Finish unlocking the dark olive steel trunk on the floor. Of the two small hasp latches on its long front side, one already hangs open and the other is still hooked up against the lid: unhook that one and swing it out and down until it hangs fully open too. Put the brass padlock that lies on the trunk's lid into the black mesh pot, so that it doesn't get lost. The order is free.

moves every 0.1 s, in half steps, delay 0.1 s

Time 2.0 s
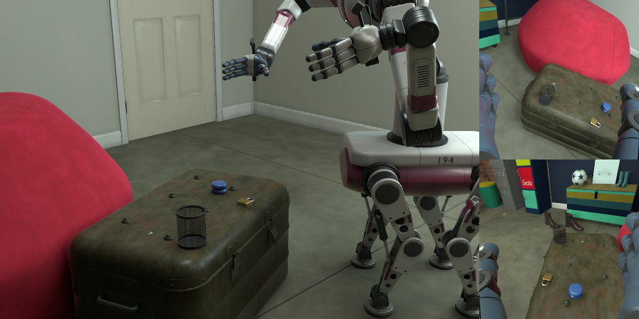C519 R503584736470507405405499530126t500425645i523574647m500574647r477574647e560526834 L543549578407529521516483597126t500576645i523426647m500426647r477426647e615599605

hold
Li500498499r500498499
Li500490495r500490495
Li500486493r500486493
L500500500i500480489r500480489
Li500484491r500484491
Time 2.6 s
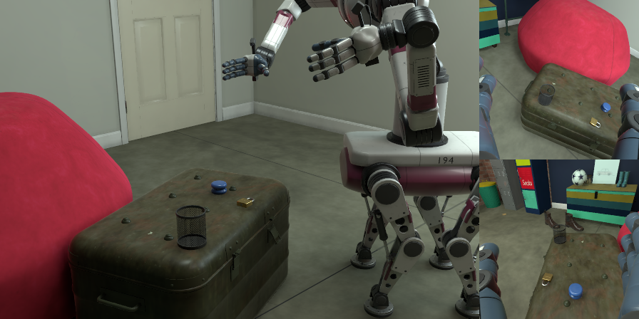C519 R503584736470507405405499530126t500425645i523574647m500574647r477574647e560526834 L543549577407529521516483597126t500576645i523413640m500426647r477413640e615599605

Li500487491r500487491
Li500491492r500491492
hold
Lt500499500m500501500
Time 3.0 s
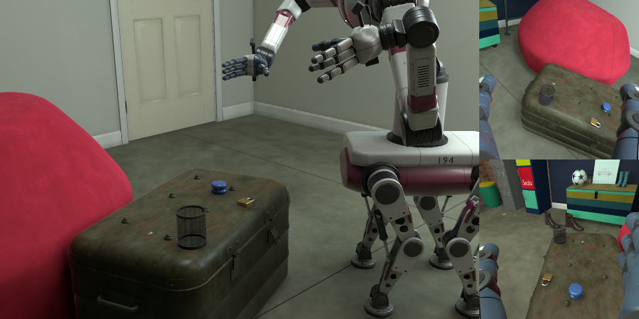C519 R503584736470507405405499530126t500425645i523574647m500574647r477574647e560526834 L543549578407529521516483597126t500576645i523399630m500426647r477399630e615599605

L493520495512494497500t500491500m500509500
L485550487527486491500t500488500m500512500
L476578480543476486500t500489500i500499500m500511500r500499500
L472594477553466485500t500491499m500511499
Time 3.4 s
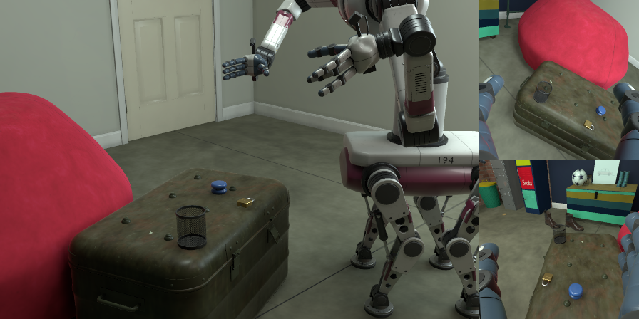C519 R503584736470507405405499530126t500425645i523574647m500574647r477574647e560526834 L540559575407531517506465593110t500565645i523397629m500437647r477397629e615602611

L469602475559460484500t500492500m500511500e493526575
L468604477559456484500t500493500m500511500
L470602479559452482500t500494500m500512500
L470598483557448482500t500493500m500512500
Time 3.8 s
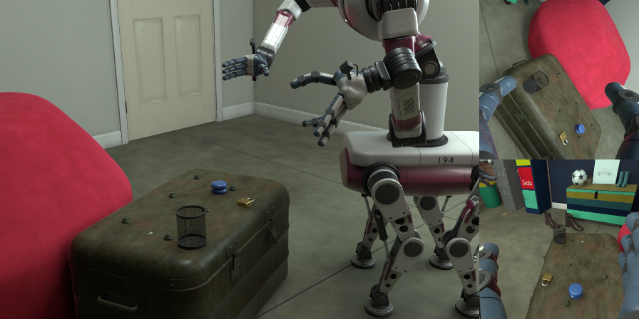C519 R503584736470507405405499530126t500425645i523574647m500574647r477574647e560526834 L534581570407537503474430566090t500558646i523397629m500450647r477397629e611607627

L471592487555446483500t500493500m500512500
L471588489552446481500t500492499m500512500
L473584491550446481500t500491499m500505500
L473578491550444479500t500491500m500505500
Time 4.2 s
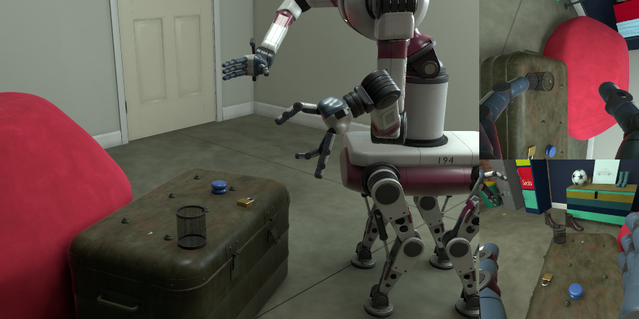C519 R503584736470507405405499530126t500425645i523574647m500574647r477574647e560526834 L527602566417553484445418513068t500549645i523397629m500463647r477397629e601609641

L473574493550444479500t500491500m500504500
L473572495550444479500t500491500e429490531
L475570494550444479500t500491500e426486523
L475568494550444479500t500497500i500501500m500507499e421482516
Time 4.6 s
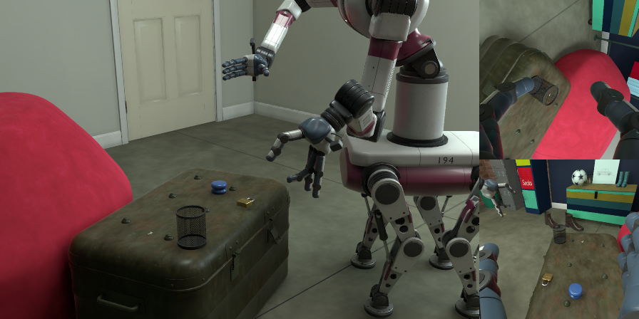C519 R503584736470507405405499530126t500425645i523574647m500574647r477574647e560526834 L523616565432570477439429465057t500541645i523397629m500466647r477397629e586607648

L478566496550444479500t500487498i500503503m500522494r500503503e418478508
L478562498550442479500t500498500i500500499m500503500r500501500e420474502
L480560498548442481500t500497500i500499499m500494501r500500499e423470495
L480558498547442483500r500498498e429468489
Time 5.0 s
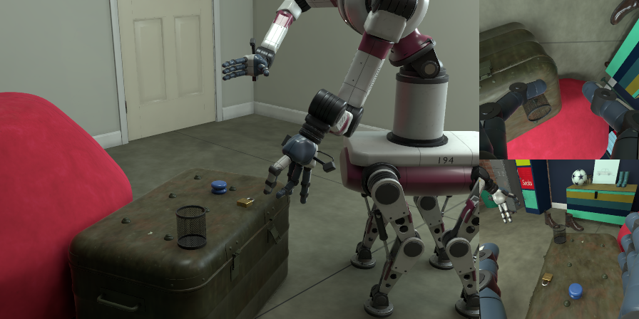C519 R503584736470507405405499530126t500425645i523574647m500574647r477574647e560526834 L518632564454587483459462417046t500535645i523400632m500471646r477399630e569602648

L482556502547440483500e434468486
L484554504545438486500e440468484
L486550505543438488500i500497498e444468483
L487548509543436488500e450468481
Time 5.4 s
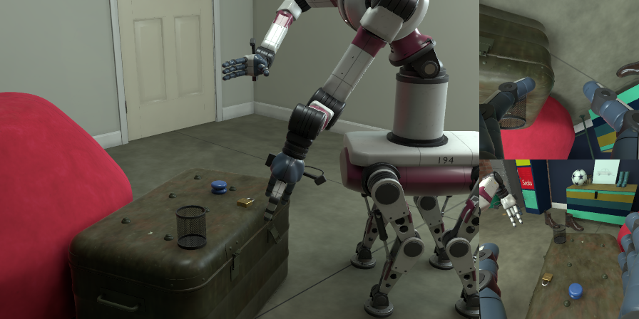C519 R503584736470507405405499530126t500425645i523574647m500574647r477574647e560526834 L515643565466594494494492400050t500535645i523401632m500467646r477397629e556595645

L489546513541436490500i500496496
L493544515539436490500i500498498
L496542518539434492500
L498540522539434492500e474478484
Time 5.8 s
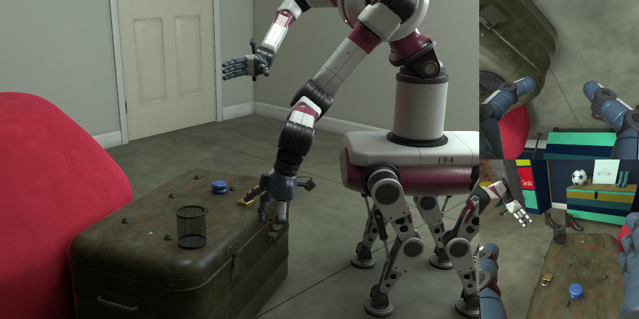C519 R503584736470507405405499530126t500425645i523574647m500574647r477574647e560526834 L513654569471595510547524415051t500535645i523398629m500467646r477397629e547588641

L501536526540436494500e480482484
L501536530542436494500e482482484
L501534532542436494500e484482483
L503534534542436496500e487486485
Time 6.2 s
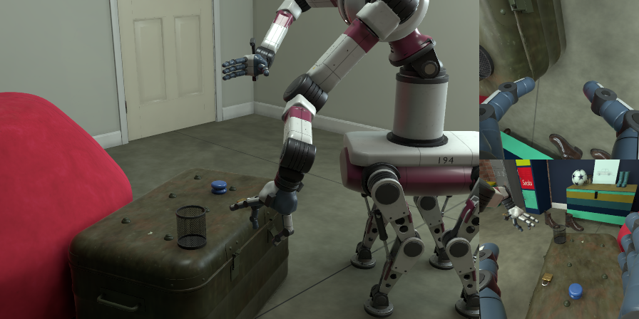C519 R503584736470507405405499530126t500425645i523574647m500574647r477574647e560526834 L514661576466591525580541456051t500535645i523397629m500467646r477397629e543585637

L502532540544436498500e489488489
L502532542544438498500e491492491
L500532544544438496500e492492497
L503532548542436496500e492492503
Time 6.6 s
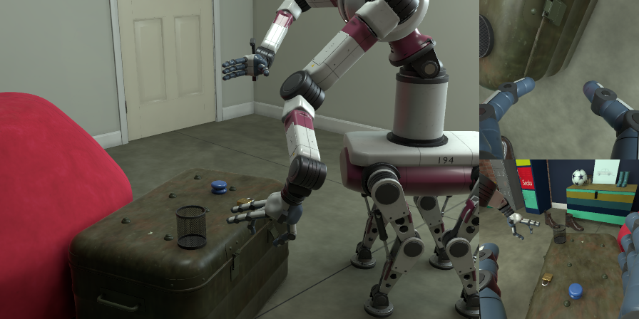C519 R503584736470507405405499530126t500425645i523574647m500574647r477574647e560526834 L514668586454582534589545512051t500535645i523397629m500467646r477397629e541583636

L499532554542436496500e493492511
L496534559542436496500
L492538565541436492500
L487538570539438490500
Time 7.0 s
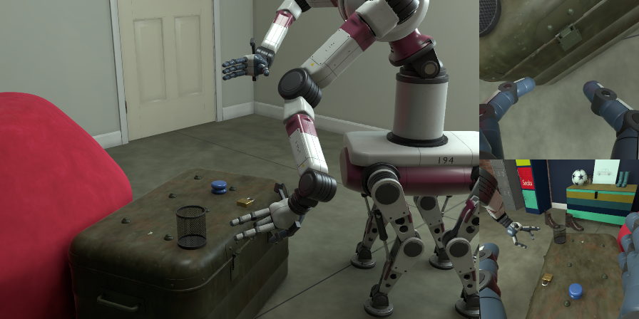C519 R503584736470507405405499530126t500425645i523574647m500574647r477574647e560526834 L512676599441574532571529564051t500535645i523397629m500467646r477397629e539581639

L481538572537444488500
L473538571537450488500
L470534563531460489500e494494519
L473526553523470490500e498496518
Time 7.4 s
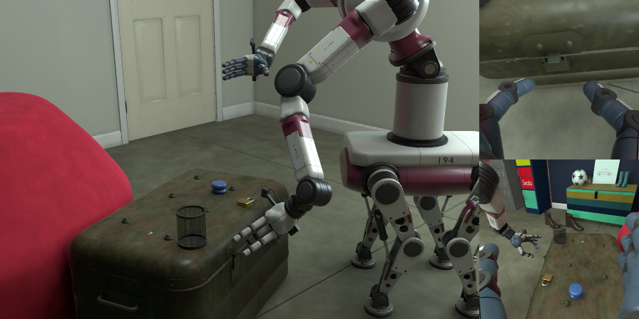C519 R503584736470507405405499530126t500425645i523574647m500574647r477574647e560526834 L506683613436571529546505589051t500535645i523397629m500467646r477397629e537578643

L481518536515482492500e499498510
hold
L500502502
hold
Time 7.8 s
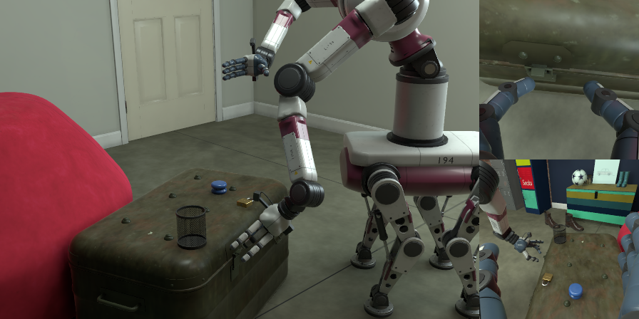C519 R503584736470507405405499530126t500425645i523574647m500574647r477574647e560526834 L504685616436571529541500591051t500535645i523397629m500467646r477397629e537578644

hold
L498502502
L496504504
L492504505500502500500
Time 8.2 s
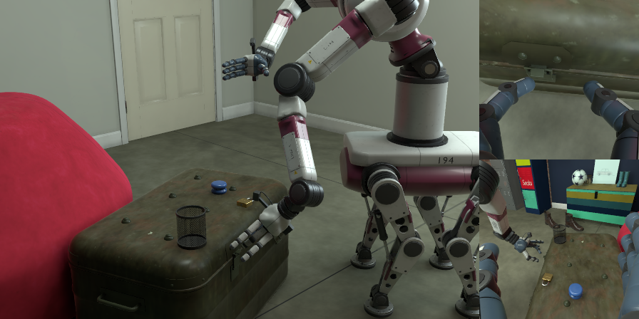C519 R503584736470507405405499530126t500425645i523574647m500574647r477574647e560526834 L504685617436571529541500591051t500535645i523397629m500467646r477397629e537578644

L492504505
L493504507
L493506509500502500500
L491506507
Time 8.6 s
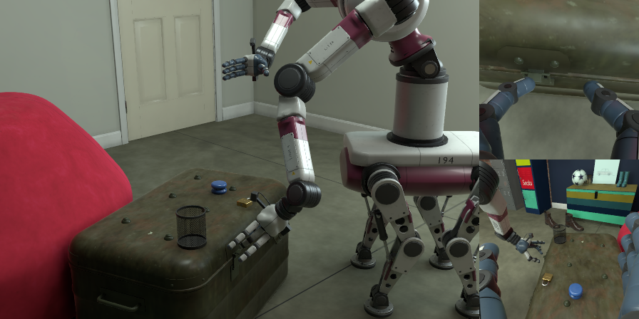C519 R503584736470507405405499530126t500425645i523574647m500574647r477574647e560526834 L502686618436571530543500591051t500535645i523397629m500467646r477397629e537578644

L492504505
L492504505500502500500
L493506507
L494508505
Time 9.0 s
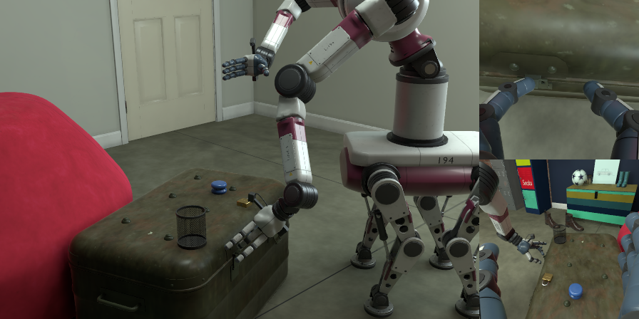C519 R503584736470507405405499530126t500425645i523574647m500574647r477574647e560526834 L501687619437571531544500590051t500535645i523397629m500467646r477397629e538579644

L496510504
L498510500
L500510500
L500512500
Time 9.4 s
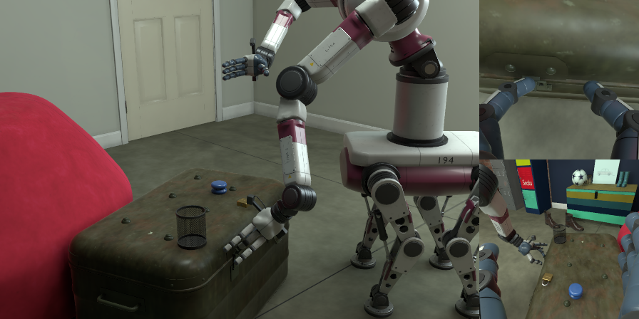C519 R503584736470507405405499530126t500425645i523574647m500574647r477574647e560526834 L500689619436571531544500590050t500535645i523397629m500467646r477397629e539580643

L500500500
hold
hold
hold
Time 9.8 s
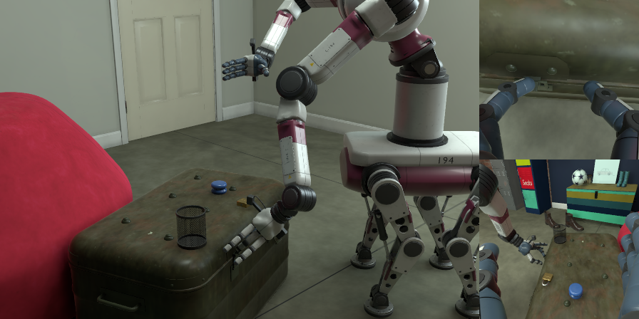C519 R503584736470507405405499530126t500425645i523574647m500574647r477574647e560526834 L500689619436571530543500590051t500535645i523397629m500466646r477397629e539580643

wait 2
L502502502
L504504500
L506506497
L510508495
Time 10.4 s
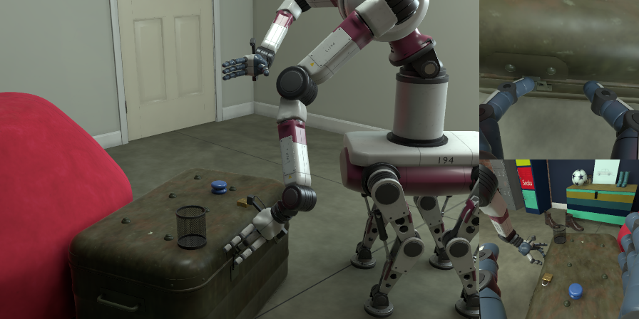C519 R503584736470507405405499530126t500425645i523574647m500574647r477574647e560526834 L500689619436571531544500590051t500535645i523397629m500466646r477397629e539580643

L517510492m500500501
L523512492
L523518492
L521522490
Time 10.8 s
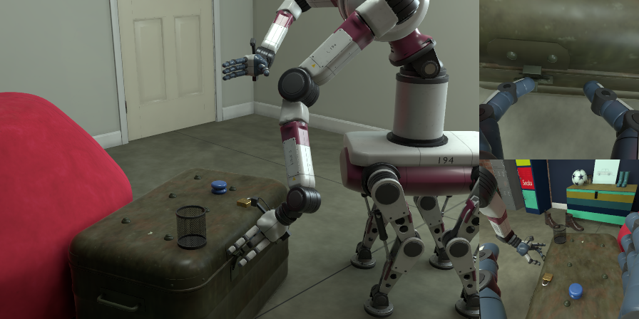C519 R503584736470507405405499530126t500425645i523574647m500574647r477574647e560526834 L504690618436571530543501590051t500535645i523397629m500466646r477397629e541582642

L521528490
L519530492
L516532494
L510532497
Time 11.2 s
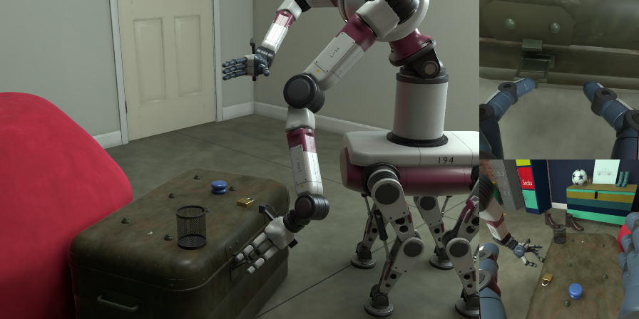C519 R503584736470507405405499530126t500425645i523574647m500574647r477574647e560526834 L509696615436571530543501590051t500535645i523397629m500466646r477397629e546587638

L506528499
L510522495
L508512495
hold
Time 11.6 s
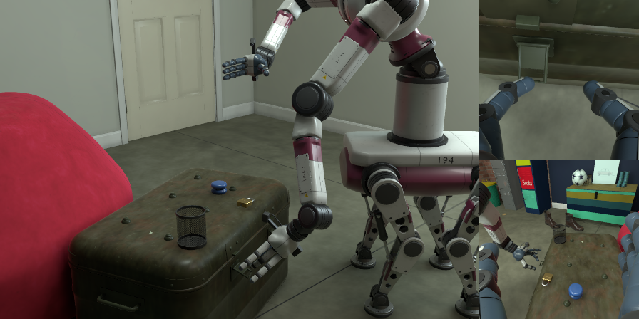C519 R503584736470507405405499530126t500425645i523574647m500574647r477574647e560526834 L511701614436571531544500590051t500535645i523397629m500466647r477397629e550590634

hold
L500500500
L500496500
L500466500500494500500
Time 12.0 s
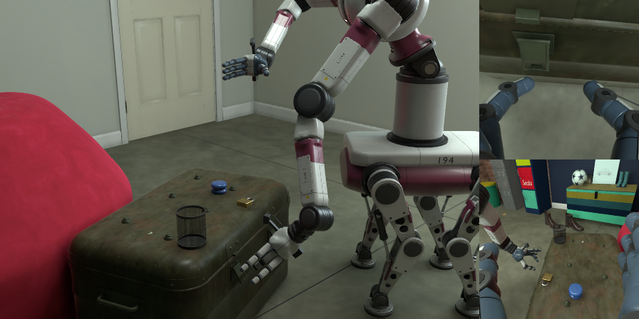C519 R503584736470507405405499530126t500425645i523574647m500574647r477574647e560526834 L511701614437571531544500590051t500535645i523397629m500466647r477397629e550590634

L500432500500488500500e442452546
L498404502500482498500e429430557
L500388504502478498500e427416557
L497378512502472498500e427402559
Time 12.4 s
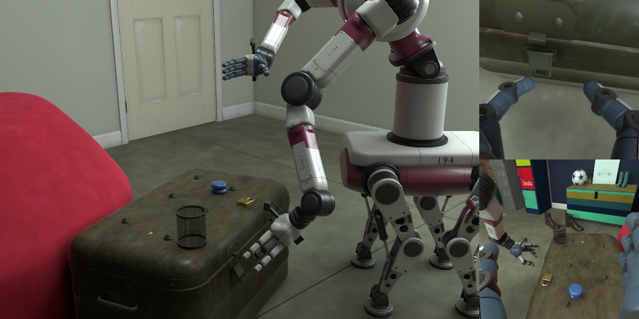C519 R503584736470507405405499530126t500425645i523574647m500574647r477574647e560526834 L511682614434571522532500595051t500535645i523397629m500466647r477397629e536576645

L496380524502466496500e436394565
L489396547502456496500e447384572
L483420570502448496500e455374553
L480448586501444494500e462378526
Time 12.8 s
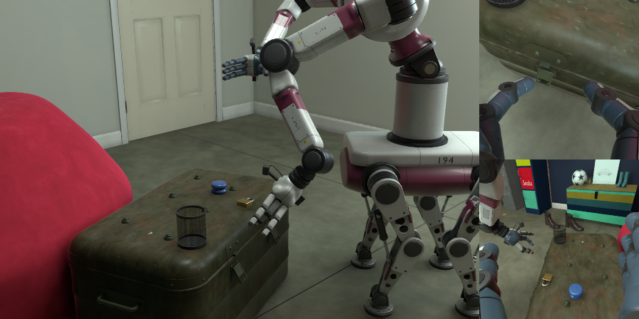C519 R503584736470507405405499530126t500425645i523574647m500574647r477574647e560526834 L510661623432573501501499600051t500535645i523397629m500466647r477397629e524552658

L479468596503444494500e473394507
L478482603503444494500e482420506
L476490603501444494500e493444513
L476502601501444492500e500472520
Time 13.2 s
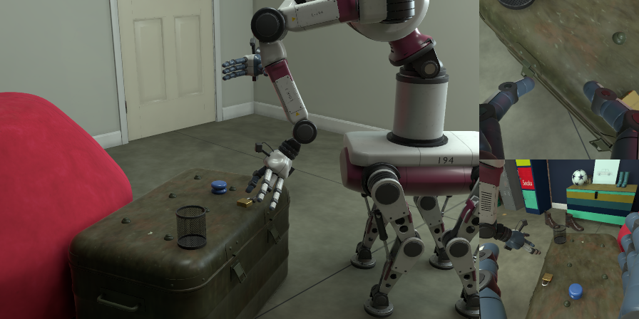C519 R503584736470507405405499530126t500425645i523574647m500574647r477574647e560526834 L505656643440576475460499592051t500535645i523398629m500466647r477397629e520535661

L477514597503444494500m500500499e503500514
L478532587503448494500e508530515
L481548574501454494500e514552521
L488554557502464496500e517566512
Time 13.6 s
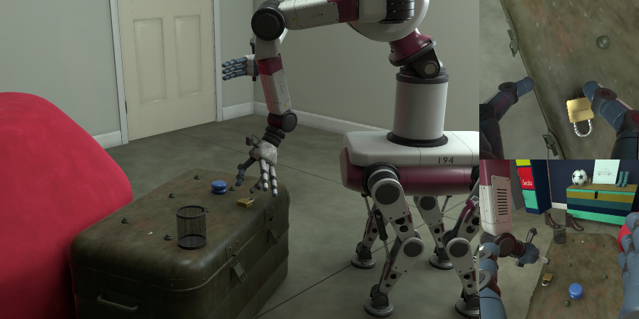C519 R503584736470507405405499530126t500425645i523574647m500574647r477574647e560526834 L501661659455579458431500573051t500535645i523398629m500467646r477397629e522540665

L494552539502474498500e517568492
L498532516502486498500e511546485
hold
L498500500
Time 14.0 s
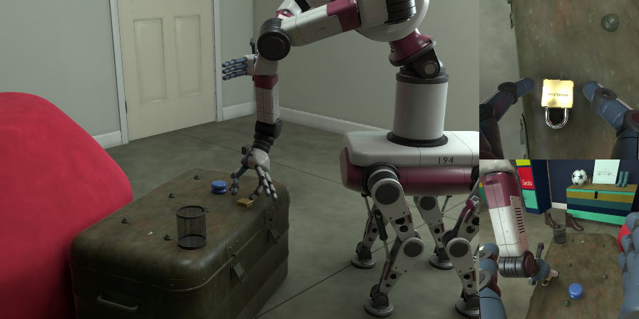C519 R503584736470507405405499530126t500425645i523574647m500574647r477574647e560526834 L500669666465580451420501560051t500535645i523398629m500466646r477397629e524549664

hold
L500502498
L500504498
L500508498
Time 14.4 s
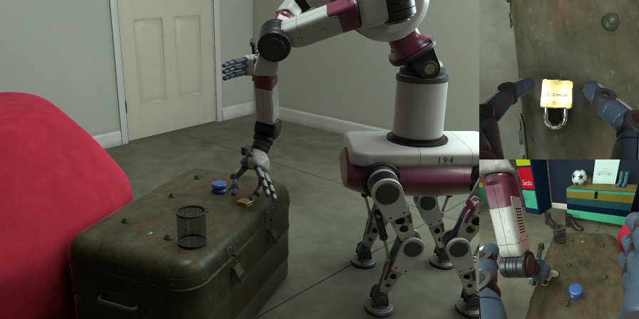C519 R503584736470507405405499530126t500425645i523574647m500574647r477574647e560526834 L500670666464580452420501560051t500535645i523398629m500466646r477397629e524550664

L500510496
L500512496
L500512498
L502510498
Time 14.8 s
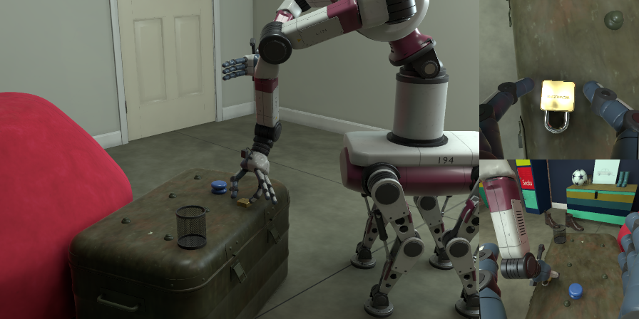C519 R503584736470507405405499530126t500425645i523574647m500574647r477574647e560526834 L500672665464580452420501560051t500535645i523398629m500466646r477397629e525552663

L500510498
L500510500
L500512500
L500510500
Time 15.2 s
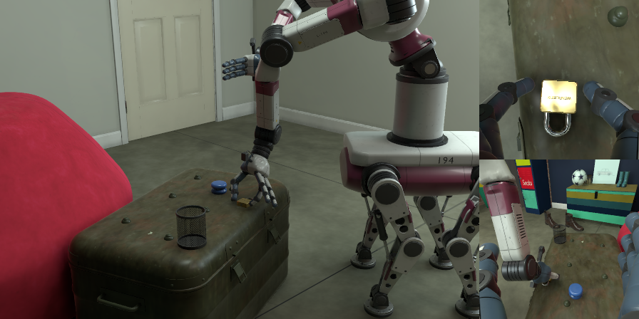C519 R503584736470507405405499530126t500425645i523574647m500574647r477574647e560526834 L500675665464580452420501560051t500535645i523398629m500466646r477397629e526554663

L500510500
L500510500
L502512500
L502500500
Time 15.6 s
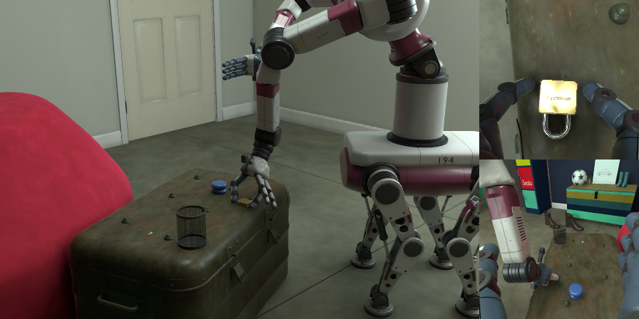C519 R503584736470507405405499530126t500425645i523574647m500574647r477574647e560526834 L499675665463580452420500560050t500534644i523398629m500466646r477397629e527556664

hold
hold
hold
Lt500501500
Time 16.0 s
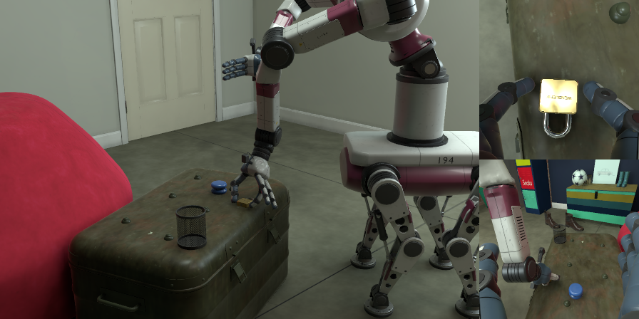C519 R503584736470507405405499530126t500425645i523574647m500574647r477574647e560526834 L500675665464580452420501561051t500535645i523398629m500466646r477397629e526555663

hold
Lt500492500m500508500
Lt500488500m500512500
hold
Lt500489500m500510500
Lt500499499i500501501m500504499r500501501
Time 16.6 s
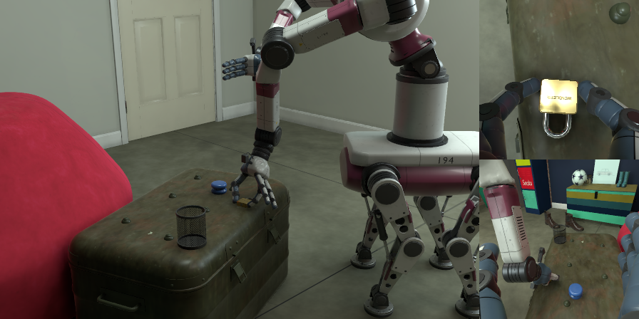C519 R503584736470507405405499530126t500425645i523574647m500574647r477574647e560526834 L500675665464580452420501560036t500527646i523398629m500474647r477397629e526555663

Lt500494497i500506505m500511496r500506505
Lt500490496m500518493
Li500506505m500516494r500506505
Lt500487497i500506505m500517495r500506505
Li500506505r500506505
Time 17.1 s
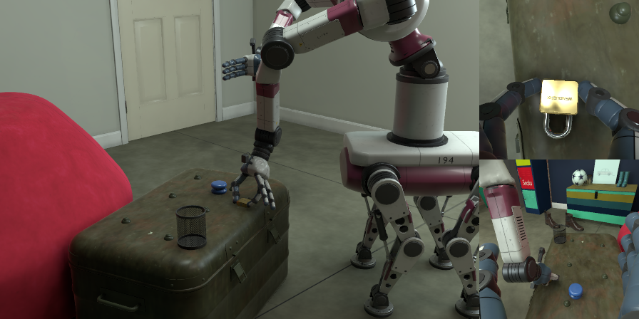C519 R503584736470507405405499530126t500425645i523574647m500574647r477574647e560526834 L500675665464580452420501560035t500528645i523404635m500476646r477404634e526555663

Li500507505r500507505
Li500507505r500507504
Li500504502r500506504
L500492498i500504502r500507504
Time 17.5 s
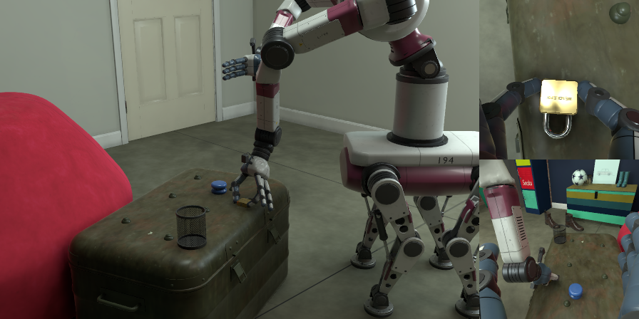C519 R503584736470507405405499530126t500425645i523574647m500574647r477574647e560526834 L500675665464580452420501560034t500527645i523411640m500475646r477411640e526555663

L500480498i500502501r500507504
L498462496498500502500t500492498i500505503m500513496r500505503
L495446492496502502500t500495499i500505503m500508498r500503502
L488436481493504507500i500503502m500509498
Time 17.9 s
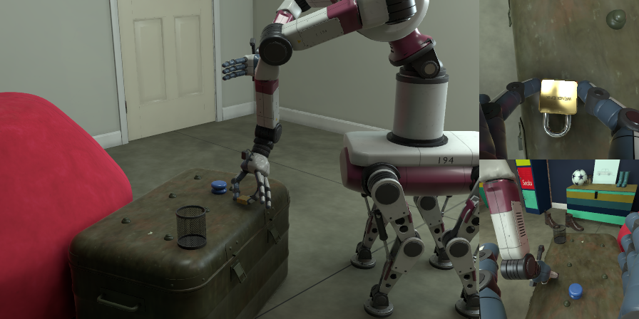C519 R503584736470507405405499530126t500425645i523574647m500574647r477574647e560526834 L500670665463579452421500561035t500527645i523415642m500475646r477417643e524548663

L478430462487506513500t500493498m500511497
L473428448484508518500t500492498m500513496r500499499
L468424441482508520500t500490497m500515495
L466424435478510522500t500489497m500517495r500499499
